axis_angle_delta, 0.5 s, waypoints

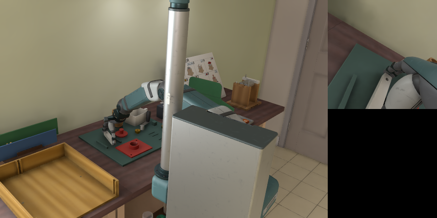R 234 749 832, -10 5 -99, 39 92 0, 96, tips 16 -18 120, 21 111 122, 4 110 124. Base. Camera -742 -304 1613, 73 55 -40, 61 -79 5

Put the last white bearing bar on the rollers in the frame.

position: -2.6 -1.4 10.2; rotation: 0.95 -0.22 0.20 7.0; thumb: -0.2 0.6 0.1; index: 0.0 -0.9 0.3; middle: 0.0 -0.4 0.1
base: 0.0 0.0 0.0
